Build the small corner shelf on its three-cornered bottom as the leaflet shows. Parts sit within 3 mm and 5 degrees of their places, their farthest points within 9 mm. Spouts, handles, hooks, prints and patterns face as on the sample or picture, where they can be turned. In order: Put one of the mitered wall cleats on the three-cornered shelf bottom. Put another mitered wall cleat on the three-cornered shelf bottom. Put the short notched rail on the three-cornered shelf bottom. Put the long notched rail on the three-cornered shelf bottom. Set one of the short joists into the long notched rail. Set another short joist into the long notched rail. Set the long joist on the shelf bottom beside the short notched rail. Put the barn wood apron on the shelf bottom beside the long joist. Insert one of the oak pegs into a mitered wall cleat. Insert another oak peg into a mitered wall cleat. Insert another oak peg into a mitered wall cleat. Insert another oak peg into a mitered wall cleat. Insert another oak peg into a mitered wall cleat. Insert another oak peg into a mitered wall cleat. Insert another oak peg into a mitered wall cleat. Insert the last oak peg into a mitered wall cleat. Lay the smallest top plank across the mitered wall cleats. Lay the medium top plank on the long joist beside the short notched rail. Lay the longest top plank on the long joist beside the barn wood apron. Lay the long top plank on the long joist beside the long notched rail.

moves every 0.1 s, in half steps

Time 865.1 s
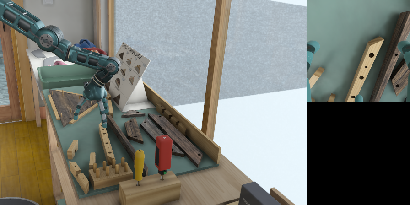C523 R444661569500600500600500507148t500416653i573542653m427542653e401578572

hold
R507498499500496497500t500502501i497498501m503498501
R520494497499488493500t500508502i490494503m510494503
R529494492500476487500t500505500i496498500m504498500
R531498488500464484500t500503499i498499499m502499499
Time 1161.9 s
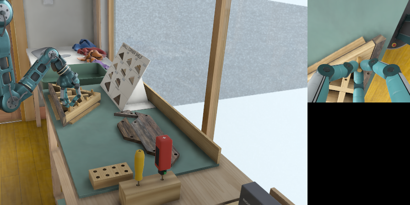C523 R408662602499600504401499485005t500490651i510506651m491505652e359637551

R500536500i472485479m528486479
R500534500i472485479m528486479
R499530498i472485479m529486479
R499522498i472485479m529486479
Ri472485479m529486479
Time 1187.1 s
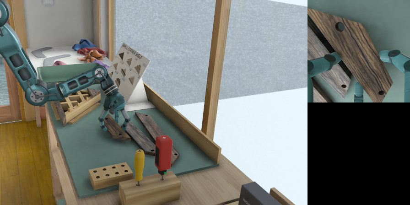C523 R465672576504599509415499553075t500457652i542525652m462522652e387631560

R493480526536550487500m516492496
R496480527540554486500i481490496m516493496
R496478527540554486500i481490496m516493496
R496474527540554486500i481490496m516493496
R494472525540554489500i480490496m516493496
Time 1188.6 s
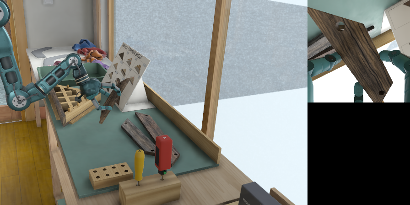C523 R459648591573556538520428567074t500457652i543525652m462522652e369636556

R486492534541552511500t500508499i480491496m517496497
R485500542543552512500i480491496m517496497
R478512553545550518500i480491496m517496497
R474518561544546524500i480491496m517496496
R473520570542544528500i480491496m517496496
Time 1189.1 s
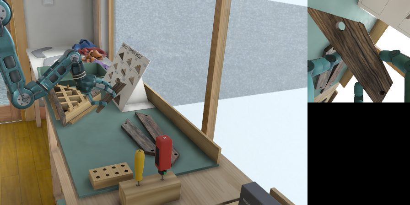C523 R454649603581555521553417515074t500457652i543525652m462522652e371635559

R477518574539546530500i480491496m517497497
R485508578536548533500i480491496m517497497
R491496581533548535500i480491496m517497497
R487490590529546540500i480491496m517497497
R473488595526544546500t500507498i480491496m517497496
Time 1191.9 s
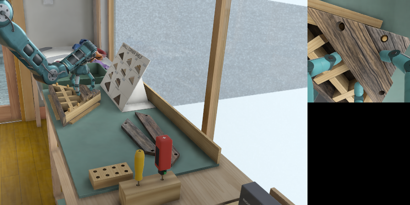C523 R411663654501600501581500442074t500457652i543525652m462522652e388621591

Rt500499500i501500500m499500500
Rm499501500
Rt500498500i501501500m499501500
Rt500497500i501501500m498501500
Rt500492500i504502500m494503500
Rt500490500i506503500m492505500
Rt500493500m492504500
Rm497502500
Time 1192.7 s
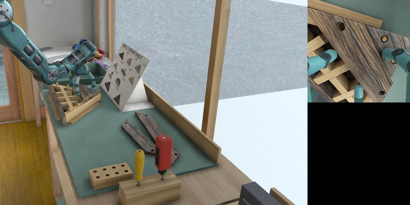C523 R411663655501600501581500442091t500447652i549528653m455526652e388621591

R500498500
R500482500i500500499
R497466500500502500500i499499500
R481466495498510504500i497499500
R461478493496520508500i497498500
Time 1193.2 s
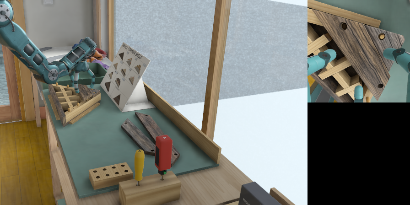C523 R410658654500600501580501440094t500446652i550529652m453527652e388620591

R451496490495524509500
R457510491496522508500i498499500
R475522494498514507500
R490524497
R500524500
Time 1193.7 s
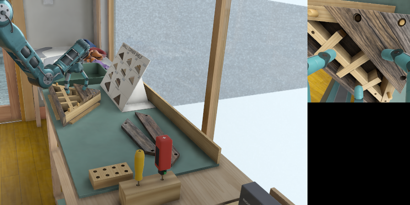C523 R401660653494600499570503429092t500446652i547527652m453527652e383624588

R502522499
R502514499
hold
R499508498
R499508498
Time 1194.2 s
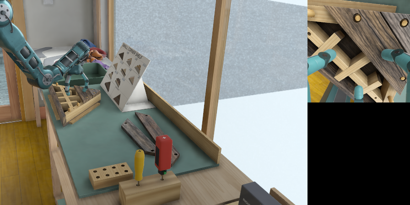C523 R401662653495600499570503429092t500446652i547527652m453527652e383624587

hold
R502504499498500501500i499500501
R502500499500500500500
R502498499
R502494499i501501501
R504480499
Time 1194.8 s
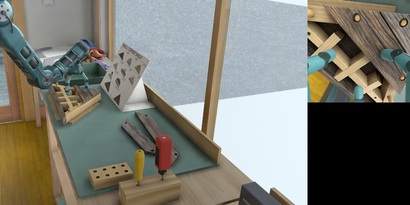C523 R402662653495600500570503429092t500446652i547527653m453527652e382625587

R511466494501504502500
R537470476498518501500
R566484455497534500500i500500499
R591502438497546500500
R602514426497552500500
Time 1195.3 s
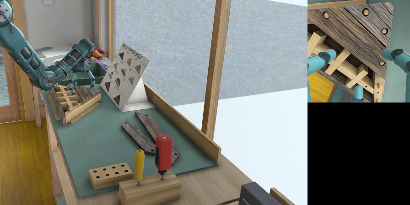C523 R414657645495600500554502416092t500446652i547527653m453527652e387625583

R607518423496556498500
R607516423496556498500
R606516424498556497500
R606516424498556497500
R606516424496558498500
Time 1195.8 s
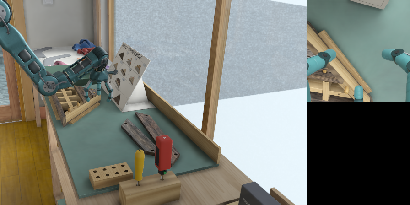C523 R441661625495600500507500400093t500446652i548527652m453527652e393626573

R607516423496558498500
R606518421498558497500
R606518421498556497500
R604516422498556497500
R604516422498556497500
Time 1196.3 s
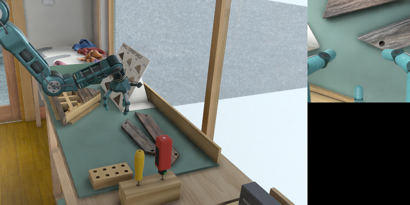C523 R468666604496600500457498410093t500446652i548527652m453527652e403623567

R604518422498556497500
R606518421498556497500
R605518420498556494500
R602516419498556494500
R593514424499552496500
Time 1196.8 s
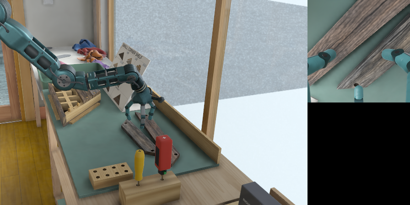C523 R495671584497600500419498442093t500446652i548527652m453527652e417613561

R582510433499544496500
R561508449499534496500
R541504468499522496500
R520500484499512496500
R508498497
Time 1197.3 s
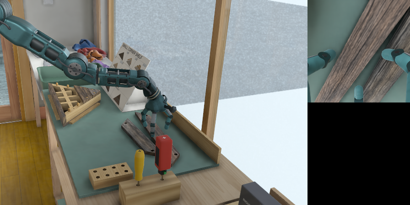C523 R509672571500600500406500466093t500446652i548527652m453527652e428601558

hold
hold
hold
hold
hold
Re500506500
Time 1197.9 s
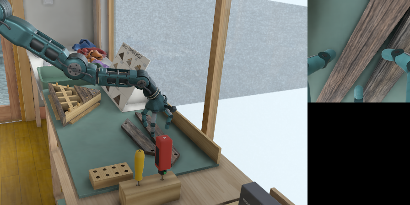C523 R509672571501600500406501466093t500446652i548527652m453527652e428601558

Re499522498
Re497534500
R500498500e497542500
Re497542500
Re500542500
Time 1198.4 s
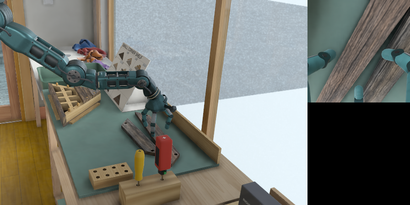C523 R509672571501600500406501466093t500446652i548527652m453527652e427609558

R500500500e500538500
Re503536500
Re503530500
R500500500e503522500
Re503512500
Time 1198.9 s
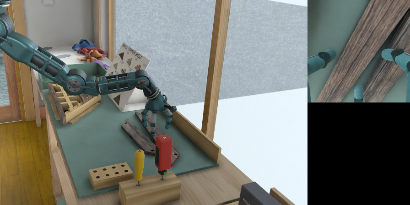C523 R509672571501600500406501466093t500446652i548527652m453527652e427618558

hold
hold
hold
hold
R497516500
R494530499498500501500
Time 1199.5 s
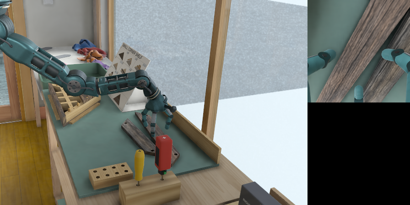C523 R509673571501600500406501466093t500446652i548527652m453527652e426619558

R494536499
R498528501
R500516500
R500506500
hold
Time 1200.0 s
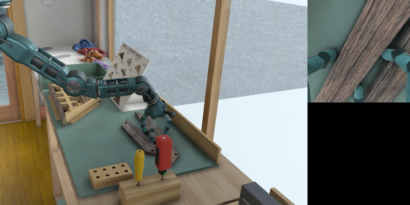C523 R508679571500600500406500466093t500446652i548527652m453527652e426619558

Rt500503500i497498500m503498500
Rt500509500i492496500m508496500
Rt500504500i497498500m503499500
Rt500505500i494497500m506497500
Rt500508500i489494499m511494499
Rt500513498i484491497m516491497
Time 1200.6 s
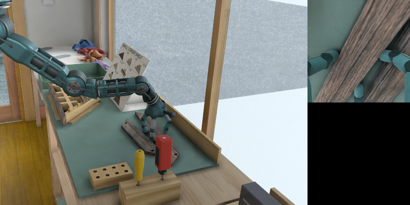C523 R508679571500600500406500466081t500451652i542524652m458524652e426619558

hold
Rt500516497i485491497m515491497
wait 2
R500482500i487491498m513491498
R500464500498498501500i487491498m513491498
R493442498488488502500i487491497m513491497
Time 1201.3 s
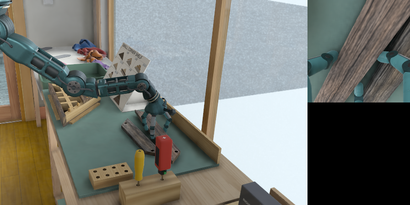C523 R508675571499600498406499465076t500451652i539523652m461522652e426619558

R482428496475478504500i488491497m512491497
R472424494462468507500i488490497m512491497
R465426492453460509500i488490497m512490497
R461430490450456511500i488490497m512490497
R462432487450456511500i488490497m512490497
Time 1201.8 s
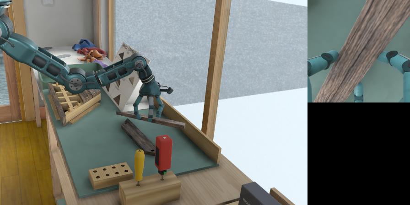C523 R500656568499593463422476442076t500451652i539523652m461522652e426618564

R464436483449458513500i488490497m511490497
R464440480449458513500i489489497m511489497
R467446480449456513500i489489497m511489497
R472452481449456513500i489489497m511489497
R476460483450456514500i489489497m511489497
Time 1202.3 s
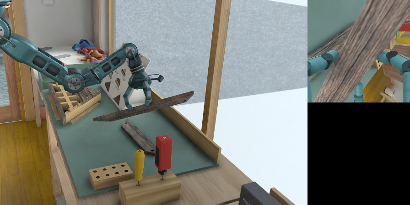C523 R493643563511572431448445435076t500451652i539522652m461522652e422621572

R479464483450456514500i489488497m510489497
R482468484453456514500i490488497m510489497
R482470486453456514500i490488497m510489497
R478472489453456514500i490488497m509489497
R477474490453454514500i490488498m509489498
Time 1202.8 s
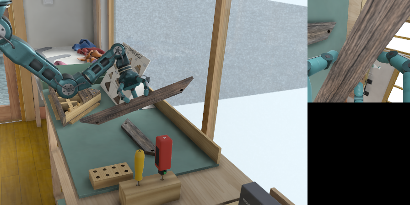C523 R489634558535541416480415451076t500451652i539522652m462522652e413629575

R474476493453454514500i491488498m509489498
R470476491453456514500i491488498m508489498
R465478492453456514500i491488498m508488498
R465478492452456517500i491488498m508488498
R463480496452458520500i491488498m508488498
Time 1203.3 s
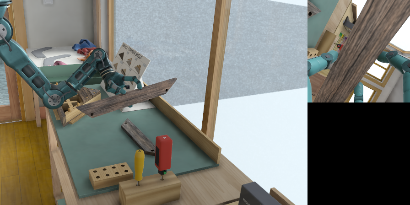C523 R482627557565514425506401487076t500451652i539522652m462522652e398640572

R463482496453458522500i492487498m507488498
R465488497453460524500i492487498m507488498
R467492500453460527500i492487497m507488498
R471496502455462530500i492487497m507488498
R472498504456462532500i492487498m507488498
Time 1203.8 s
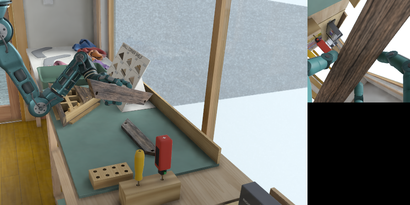C523 R474624557586506450525409533076t500451652i539522652m462522652e384647566

R473500508458464534500i492487498m506488498
R474498513456464535500i492487498m506488498
R476498514456464535500i492487498m506488498
R476498514456464535500i492487498m506488498
R474498515457464536500i492487498m506488498
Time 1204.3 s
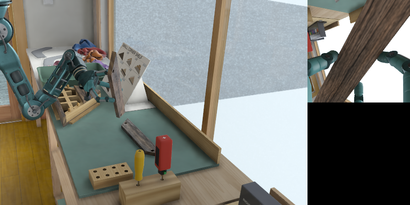C523 R467624561595522478531442575076t500451652i539523652m462522652e379649563

R474496515457464536500i492487498m506488498
R471496515456466538500i492487498m506488498
R469498512456468538500i492487498m506488498
R465504510457468539500i492487498m506488498
R462512510458466541500i492487498m506488498
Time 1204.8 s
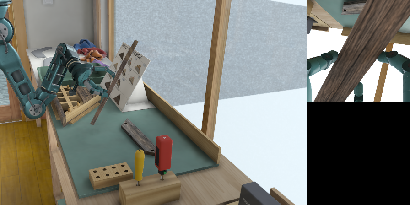C523 R458625565587548492517484597076t500451652i539523652m462522652e379649564

R459522509461464541500i492487497m506488498
R457530511461464541500i492487497m506488498
R456542512464462541500i492487498m506488498
R453552514468460543500i492487498m506488498
R451564519471458544500i492487498m506488498
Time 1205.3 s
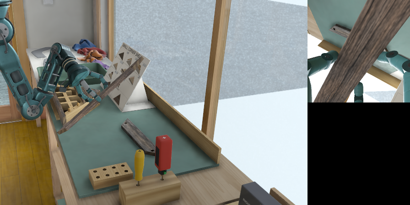C523 R446636568565576499483516597076t500451652i539523652m462522652e376649564

R448574521474458544500i492487498m506488498
R443584525478456543500i492487498m506488498
R436588523482454545500i492487498m506488498
R428588519485454545500i492487498m506488498
R422582514486454544500i493487498m506488498
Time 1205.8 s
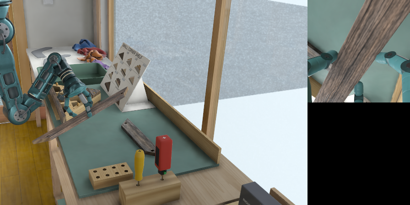C523 R429659574530595503440516578073t500449652i536521652m464521652e365652556

R417568507488454540500i496489498m504489498
R422552501490458533500i497489498m503489499
R438532498493466523500i489494497m511493497
R456516496496476514500
R478504497498486507500
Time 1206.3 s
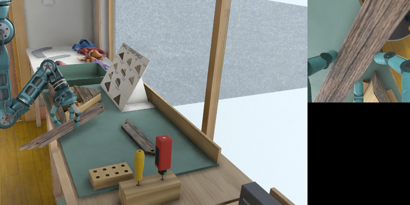C523 R413669574508600502417506556072t500449652i535520652m465520652e355652547

hold
hold
hold
R500500500
Re496492495
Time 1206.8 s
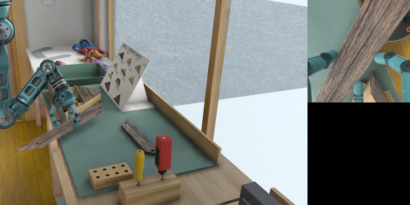C523 R412670574506600501416505554072t500449652i535520652m465520652e355652547

Re490482490
Re484470487
Re482464484
Re481460482
Re482458484
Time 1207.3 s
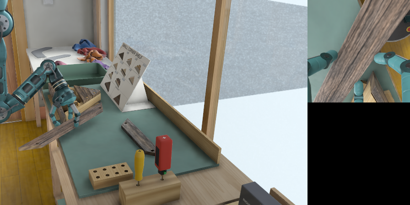C523 R412669574506600501416505554072t500449652i535520652m465520652e351645544

Re483460485
Re487464487
R500498500e491472492
Re493482495
hold
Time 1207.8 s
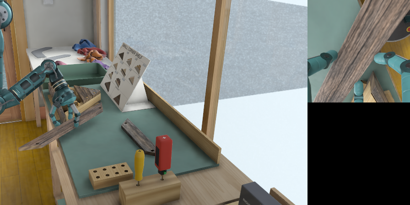C523 R412670574506600501416505554072t500449652i535520652m465520652e348637541

hold
hold
R496490514500494500500
R492482532499488498500
R488464553499478498500
R484450566499470498500
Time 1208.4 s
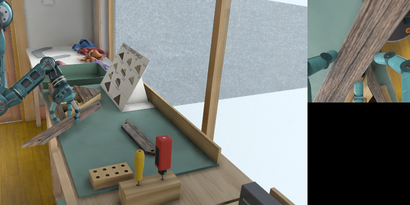C523 R411666580507600501412506547072t500449652i535520652m465520652e351637542

R473442585497460500500
R461446599494452502500
R453458608492450503500
R451470613494450502500
R454480616498456504500
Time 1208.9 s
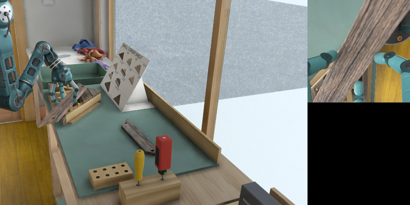C523 R401654605506600499401506509071t500449652i535520652m465520652e361637557

R458488618504460505500
R458500618504462505500
R456514612504460505500
R452526597499462506500
R452532578498466504500
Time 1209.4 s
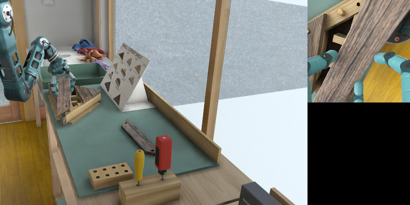C523 R390656633502600501404503474071t500449652i535520652m465520652e362635573

R460524559498474504500
R474514541500480503500
R489504522
hold
hold
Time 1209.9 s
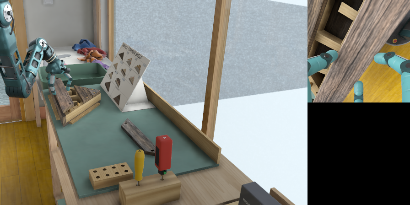C523 R383659642501600500408500460071t500449652i535520652m465520652e361633578

hold
hold
R494504499500500503500
R492512499497500505500
R494518499
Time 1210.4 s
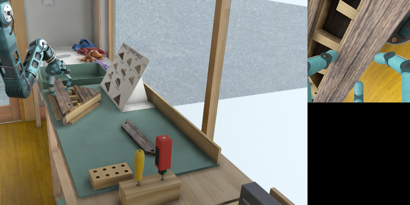C523 R383661642499600499408498460071t500449652i535520652m465520652e361633577

R497520500
R500522500
R500520500
R500512500
hold
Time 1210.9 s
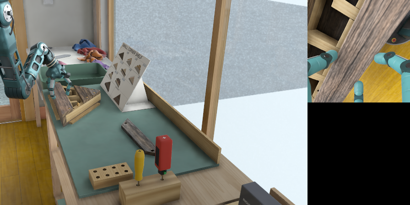C523 R382665642498600498408498460071t500449652i535520652m465520651e361634576

hold
R500504500t500516498i492495498m509495498
Rt500508499i499500500m501500500
Rt500500501i509505501m492505501
Rt500497500i512507501m489507501
Ri513507501m488507501
Rt500498500
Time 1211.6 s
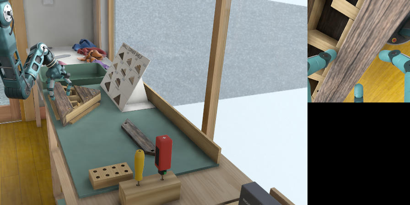C523 R382666642498600498408498460088t500446652i545526653m455526653e361634576

Ri502501500m497502500
hold
R500490500m501500500
R500476500t500501500
R493466498
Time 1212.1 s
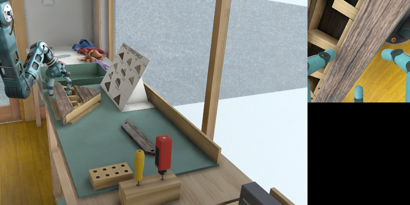C523 R382663642498600498408498460093t500445653i547527653m453527653e361634577

R480468491500500503500
R473482486499500506500
R473502486498500507500
R481516489
R492522493
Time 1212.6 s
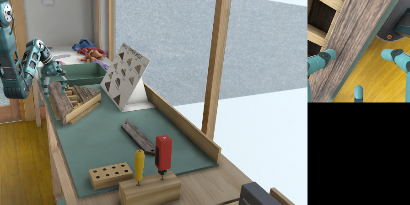C523 R377661639495600498408494460092t500446653i547527653m453527653e360634576

R499518498
hold
Rt500499500
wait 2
R500502500
R500500500500500500500
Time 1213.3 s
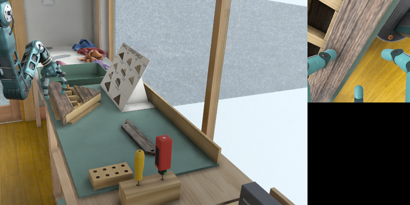C523 R377663639496600498408495460092t500446652i547527653m453527653e360634575

R500498500
R500494500t500498501i501500500m499500500
R503480498t500499500
R512468493500504500500
R544472478500510500500
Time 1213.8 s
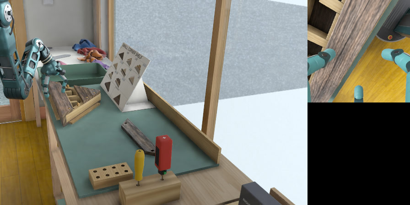C523 R377659639496600498408496461094t500445653i548527653m452528653e360634576

R576484460497518500500
R599502442496524498500
R609512431496526498500
R614514428498528497500
R615510429498528497500
